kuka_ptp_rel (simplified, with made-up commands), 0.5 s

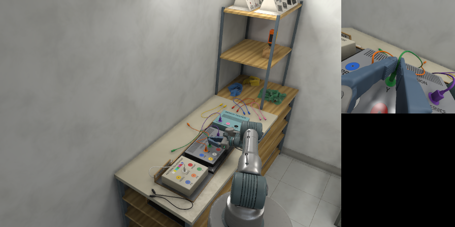R joints 88 87 56 92 72 36, 293 -715 115, 96 -18 -22, -17 -98 4, 4. Torso joints 337. Base. Camera 83 805 1325, 25 -80 -55, -96 -29 -2

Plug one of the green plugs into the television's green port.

PTP_REL {A1 0.10, A2 1.62, A3 -2.57, A4 -0.53, A5 0.52, A6 0.94}
GRIP(0.0)
